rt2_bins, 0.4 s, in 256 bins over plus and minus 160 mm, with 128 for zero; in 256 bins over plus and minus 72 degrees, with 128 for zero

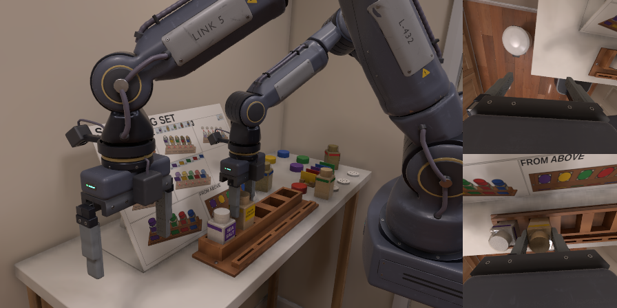R 423 177 78, 0 0 -100, -6 -100 0, 45. L 398 515 157, 0 0 -100, 0 -100 0, 110. Base. Camera 59 808 427, 51 -81 -29, -84 -54 3

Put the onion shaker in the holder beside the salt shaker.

0 128 128 120 128 128 128 172 128 128 128 128 128 128 0 128 128 128
